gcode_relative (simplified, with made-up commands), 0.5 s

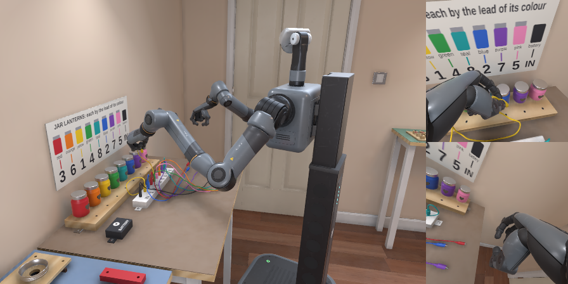R 535 -23 207, 0 0 -100, 100 -6 0, 8, tips 17 29 107, 25 63 109, 6 44 75, -13 40 66. L 628 325 172, 22 -47 -86, -87 -48 4, 0, tips 24 -41 122, 25 -59 123, 6 -35 75, -12 -33 68. Base. Camera -283 1255 617, 48 -82 -31, -86 -50 1

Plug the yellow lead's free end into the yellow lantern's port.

T2 G91 G1 X-15.1 Y63.1 Z-5.1 A9.5 B6.3 C16.3 S0.0
